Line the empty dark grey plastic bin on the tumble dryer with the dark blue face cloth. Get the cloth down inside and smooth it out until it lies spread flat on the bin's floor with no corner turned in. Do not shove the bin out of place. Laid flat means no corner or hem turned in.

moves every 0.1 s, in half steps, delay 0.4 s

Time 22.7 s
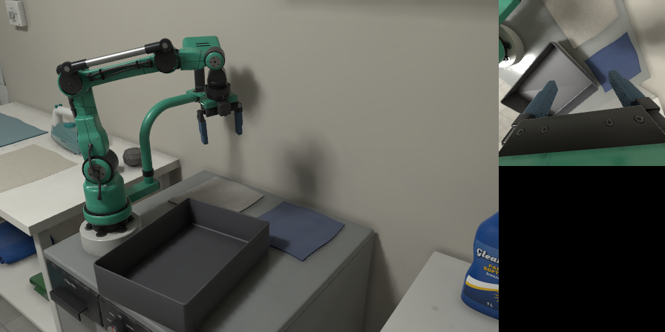C525 R486596492504599512590491544076

hold
R504502499500494500500
R509504499499484497500
R517508499495464494500
R528514498494444492500
R535518494492428491500
R542522494488416490500
R544526495488408490500
R543526497488408490500
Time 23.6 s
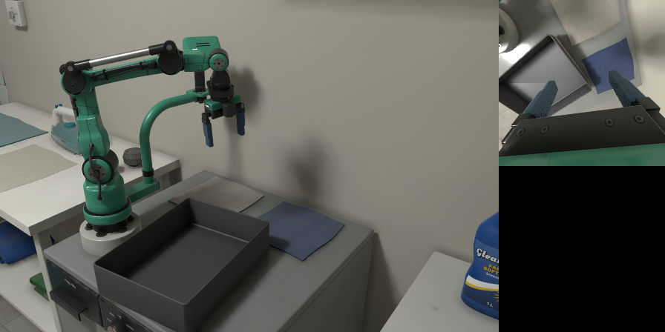C525 R490598492504599510574490566076

R541528496488408492500
R541530496487406494500
R541530496487408494500
R541532496487406496500
R539534495485408495500
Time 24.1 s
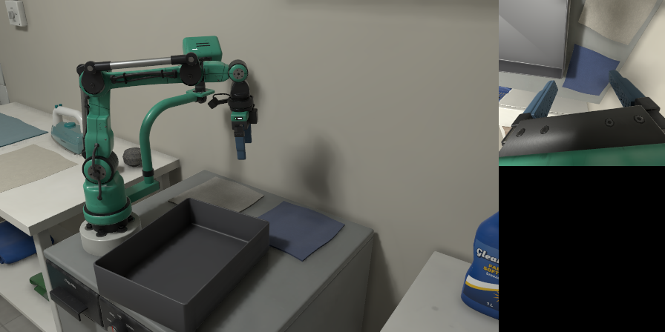C525 R501605490507600504498496600076

R539536495484406497500
R535534496485408500500
R535536496485408500500
R535538496484408499500
R533538496483408501500
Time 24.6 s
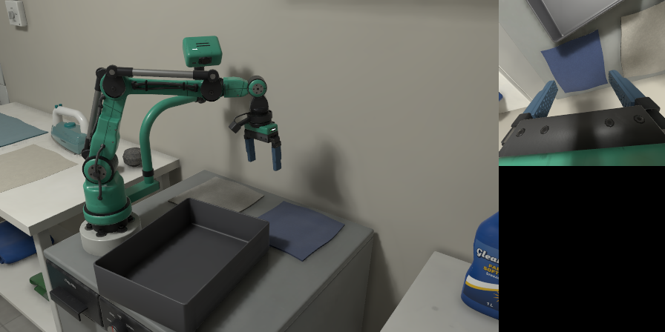C525 R511614489509600499427508568076

R532540497482408503500
R530542497482408505500
R526540498482414505500
R521534498484424503500
R518526497488442505500
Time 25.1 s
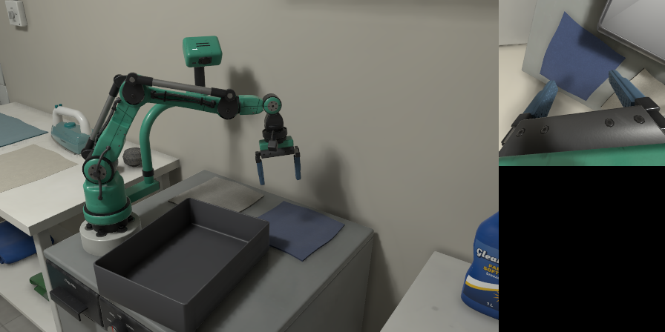C525 R521624488512599493402511486076

R511516499492464504500
R504508499497482501500
hold
R501502498500498500500
R500500500
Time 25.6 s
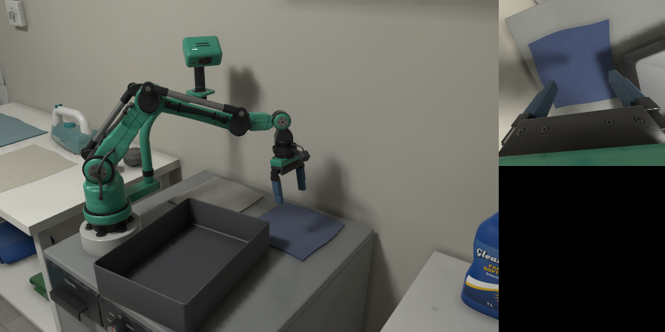C525 R527633487514598488432501426076

hold
hold
R500504500
R496522499
R493542496
R489558495
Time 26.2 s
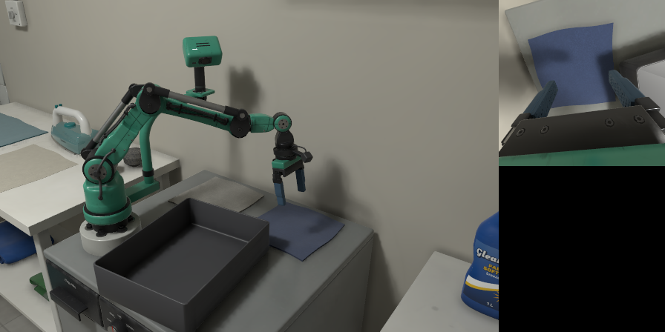C525 R527634487515598488437500423076

R489568495
R491564495
R493554496
R497540497
R501530498
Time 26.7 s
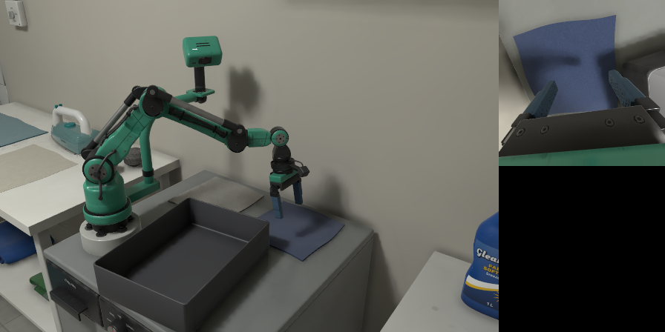C525 R525646486515598488437500423076

R501526498
R503520499
R503512499
hold
hold
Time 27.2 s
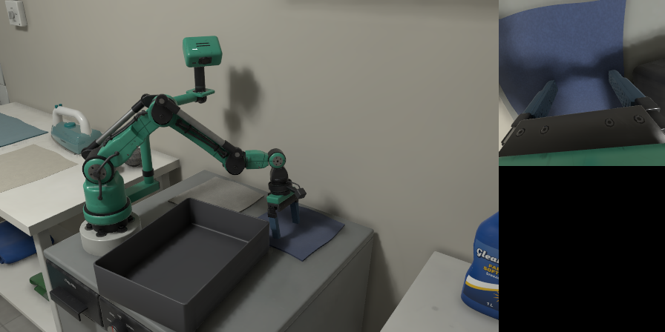C525 R525657485515598488437500423076

R499502497500500500490
R499502496500500500490
R497502495500500500490
R497502495
R497502495500500500490
R497502495500500500490
R495502494501500498490
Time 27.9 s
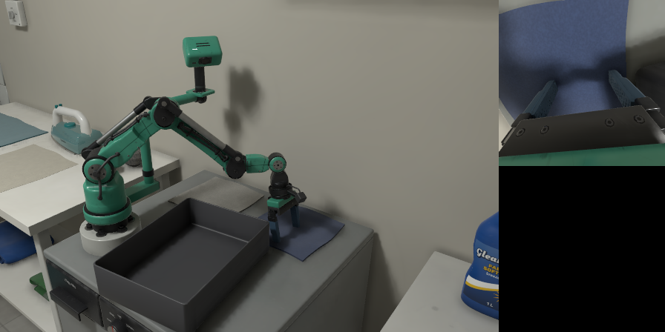C525 R525659485514598488436500423076

R495502494501500498490
R497502497500500500490
R497502497500500500490
R497502495500500500490
R497502495500500500490
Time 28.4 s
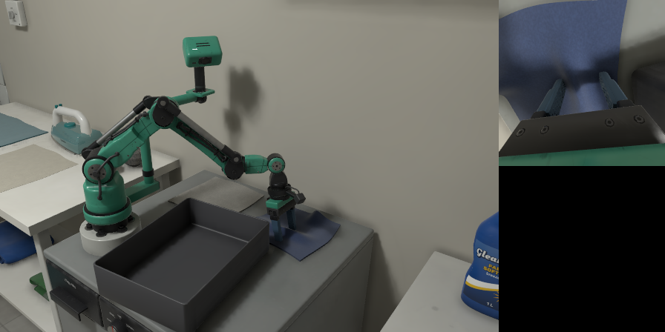C525 R524659484515598488437500423050

R497502497500500500490
R497502497500500500490
R497502495500500500490
R497502495500500500492
R497500495500500500494
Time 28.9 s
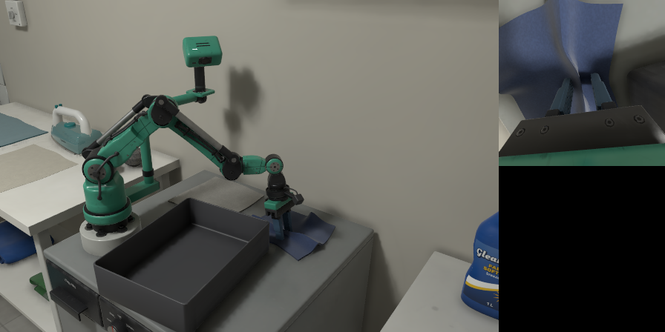C525 R523659483515598488437500423021

R495498494
R495496494
R497490497
R499474497
R500458500500498500490
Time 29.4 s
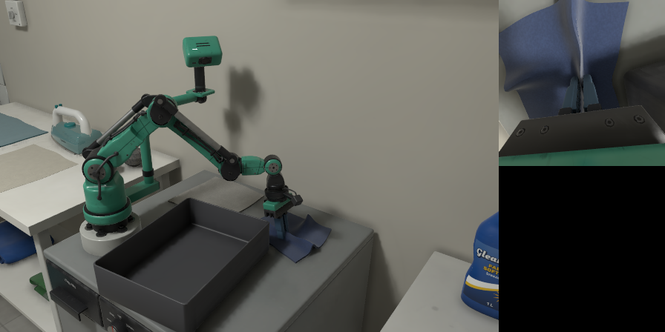C525 R522659482515598488437500423005

R500444500500496500500
R497438501500494500500
R487438507500494500500
R477442514500494500500
R462446522500494500500
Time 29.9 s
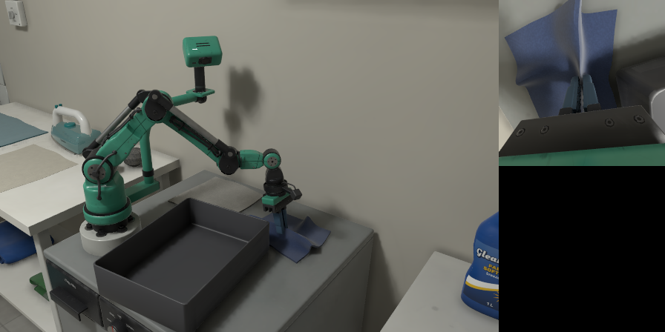C525 R522651481515598488437500422005

R447450528500492500500
R440456532500492500500
R437456535500492500500
R435456532500492500500
R438458531500492500500
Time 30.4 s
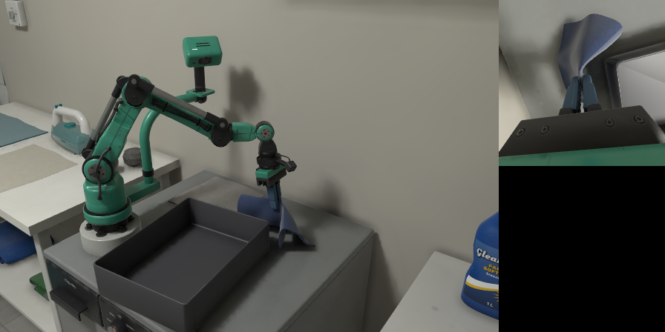C525 R515635485516598489442500419005

R450466526
R467476519501496503500
R482488509
R495496503500498500500
hold
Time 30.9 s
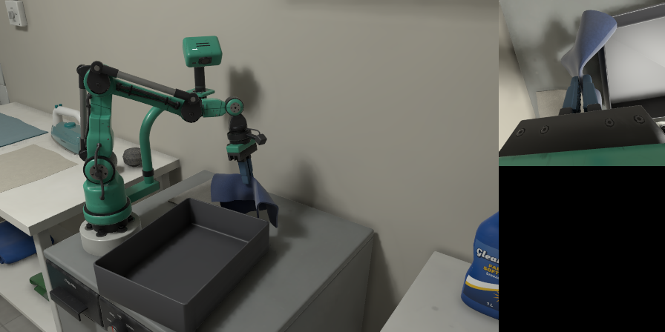C525 R498623493517598490447500415005

hold
hold
hold
hold
R489502482
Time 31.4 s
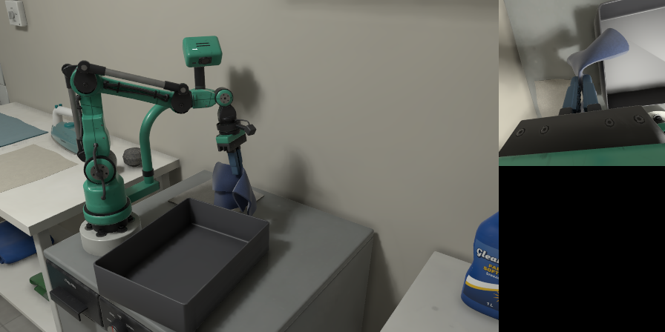C525 R495621495516598490449500414005

R475502459
R467504444
R462508434
R460514433495500503500
R461518436490500505500
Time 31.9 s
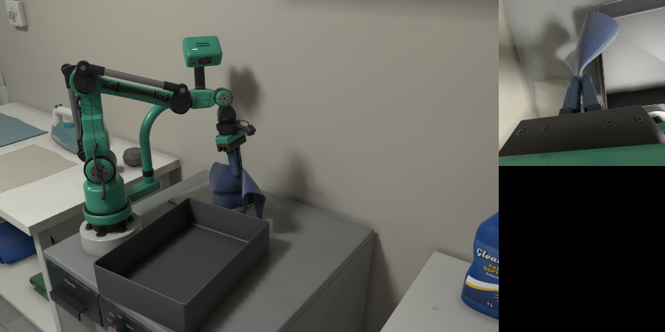C525 R494621494516598490449500414005

R461524436489500507500
R463528438490498505500
R464530441489498507500
R466532441487500508500
R466534441487502507500
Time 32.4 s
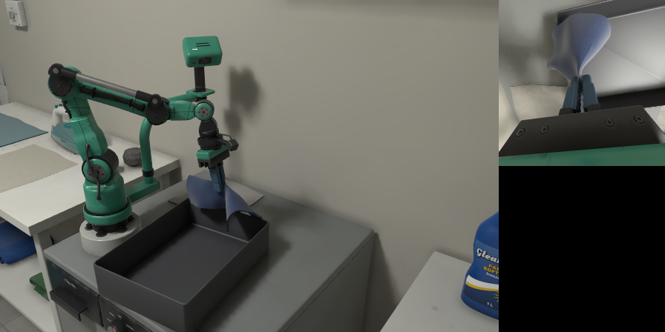C525 R483625475514598486448496414005

R466534441487502508500
R465534439484506510500
R465532439484510510500
R464528441487514508500
R465520443487518508500
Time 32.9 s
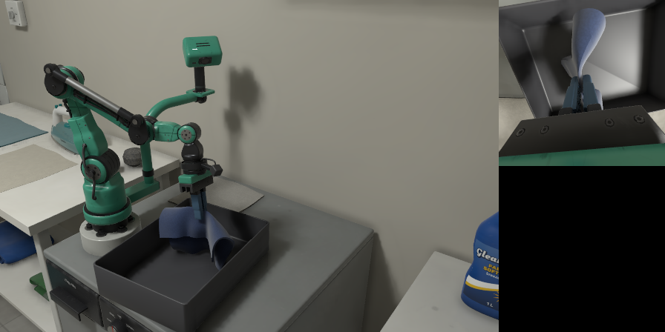C525 R474633460509597478449486415005

R466516441489522509500
R470516449491522508500
R482522469492514504500
R496530492496502501500
R503536505
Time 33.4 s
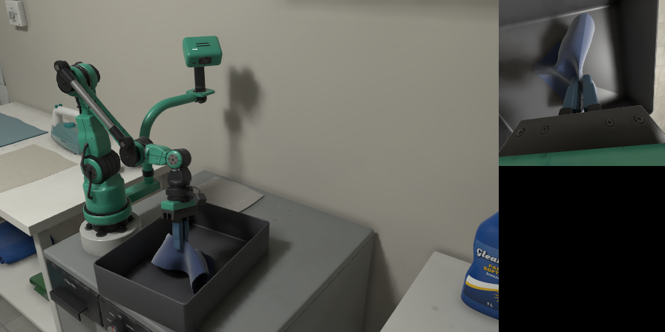C525 R463641442497594465441470425005

R507538511500496500500
R507538511500494500500
R505532510500496500514
R505516510503498499500
R507502511504500499532
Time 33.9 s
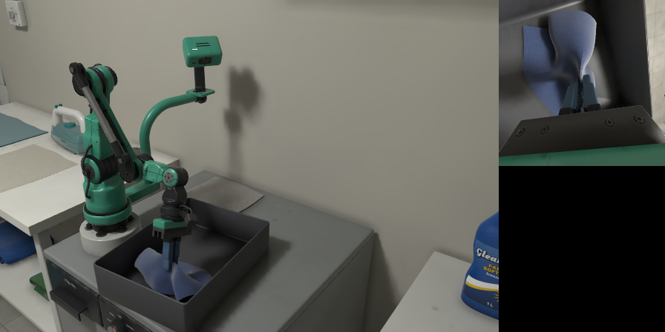C525 R460649437492592462437466430005

R507496513505500497500
R508494515503500497538
R510494516503500497500
R511494518506500495520
R511496518506500495500
